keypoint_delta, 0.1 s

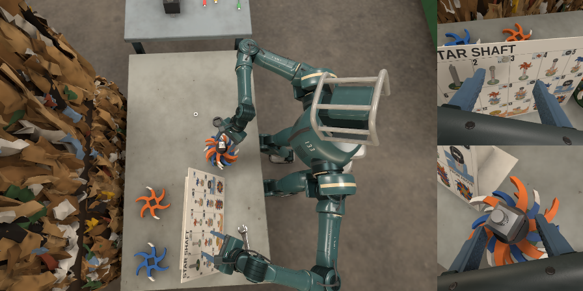R 31 1162 315, -40 83 -40, -71 0 71, 67. L -21 1015 -88, -66 70 27, 38 0 92, 66. Base. Camera 1332, 1 97 26, 100 -1 0

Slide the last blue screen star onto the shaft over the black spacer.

R514465520495498498498498502 L500500500 B500500500
